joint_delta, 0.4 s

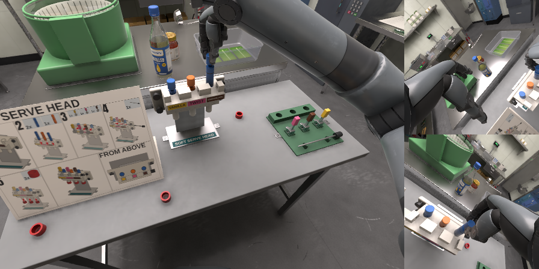R joints 73 44 -43 108 60 -91 50, 597 -21 314, 1 2 -100, 95 32 1, 13, tips 17 30 123, 25 60 125, 6 59 124, -14 43 56. L joints 102 71 -53 78 -95 96 -150, 576 194 484, 0 0 -100, -100 0 0, 96, tips 17 13 122, 29 -106 123, 6 -107 125, -18 -107 121. Torso joints 599. Base. Head 0 50. Camera 127 0 550, 65 0 -76, 0 -100 0

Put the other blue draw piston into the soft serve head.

R462503482519469527507488t506538482i498476489m500483492r500500500 L500498499497499499499500 B500500500
